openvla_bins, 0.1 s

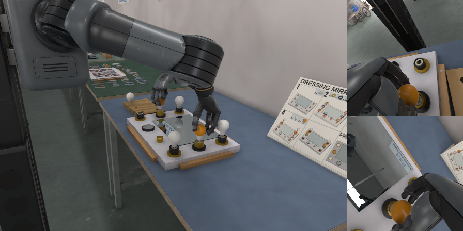R 103 51 976, -27 96 2, 69 18 70, 53, tips 16 12 123, 27 82 124, 6 81 125, -13 41 66. L -65 -70 1280, 3 88 47, 50 -42 76, 36, tips 17 -17 124, 26 -70 124, 6 -68 124, -14 -43 56. Base. Camera 507, 1 -93 -36

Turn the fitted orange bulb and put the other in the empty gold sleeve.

127 128 128 128 91 114 142 128 128 128 128 128 128 128 128 128 128 128 128 127 128 128 128 163 142 56 128 128 128 128 128 128 128 128 128 128 128 128 128 128 128
